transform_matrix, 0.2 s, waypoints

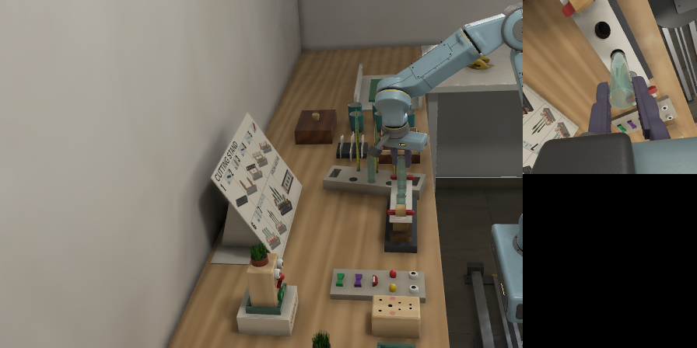R 438 -61 206, -5 -14 -99, -93 37 -1, 23. Camera 439 1421 959, 22 -86 -46, -98 -19 -11
matrix: -0.364 -0.930 -0.047 0.438 -0.919 0.367 -0.142 -0.061 0.149 -0.008 -0.989 0.206; gripper: 0.023

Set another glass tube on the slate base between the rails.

matrix: -0.364 -0.930 -0.048 0.439 -0.919 0.367 -0.142 -0.062 0.150 -0.008 -0.989 0.197; gripper: 0.013
